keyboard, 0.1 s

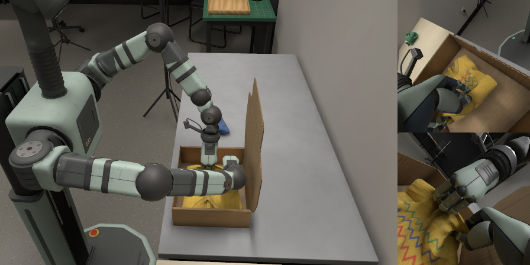R 97 857 841, 1 94 34, 4 -34 94, 2, tips 13 33 103, 15 48 106, 4 48 105, -10 42 103. L 24 848 866, 0 95 33, 4 -33 94, 0, tips 17 -41 101, 24 -50 106, 3 -44 104, -11 -42 102. Base. Camera 1702, 0 63 78, 100 0 0

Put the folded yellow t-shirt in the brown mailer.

R> f2 w4 x2 L> a1 f2 w4
